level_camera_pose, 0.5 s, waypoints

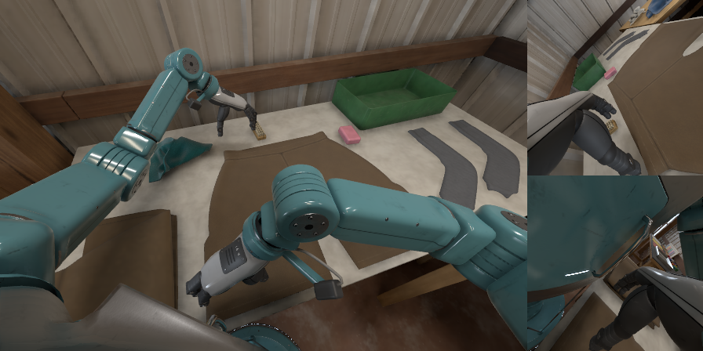R -50 394 79, 0 100 -1, -95 0 -30, 90, tips 15 -6 124, 21 99 125, 4 99 125. L -84 397 523, 0 100 -1, -94 0 -35, 90, tips 15 6 124, 21 -99 125, 4 -99 125. Base. Head 20 50. Camera 508, 0 77 64, 100 0 0
R487598270500600499405500470090t500500500i500500500m500500500 L479599381500600499406500465090t500500500i500500500m500500500 B500500500 E500500

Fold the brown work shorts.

R487613270499600499405499470090i500500499 L479613381500600500406500465090i500500499
